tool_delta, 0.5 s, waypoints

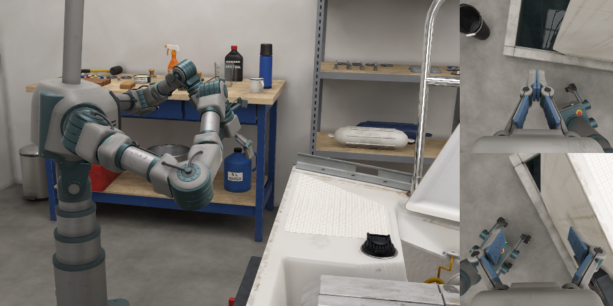R 21 456 1525, 30 88 36, 78 -1 -62, 96. L -37 449 1886, 55 83 -5, -10 1 -99, 0. Base. Camera 1209, 0 29 96, 100 -1 0

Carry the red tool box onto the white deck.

R500499500500500500500 L500500500500500500501 B472645620
